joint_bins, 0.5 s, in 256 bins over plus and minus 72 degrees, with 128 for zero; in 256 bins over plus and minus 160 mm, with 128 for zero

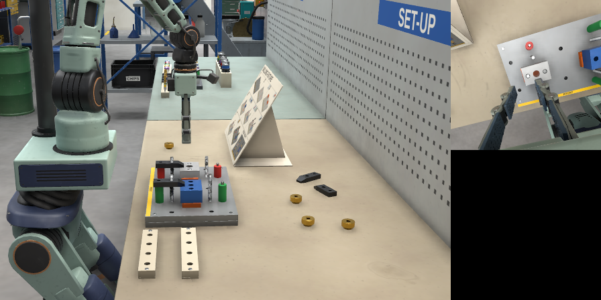R joints -72 9 -36 132 8 41 31, 297 203 152, 1 0 -100, -2 -100 0, 44. Torso joints 348. Base. Camera 254 -1527 630, 9 95 -29, 100 -9 1

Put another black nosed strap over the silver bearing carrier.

133 132 128 122 131 130 121 93 128 128 128 128
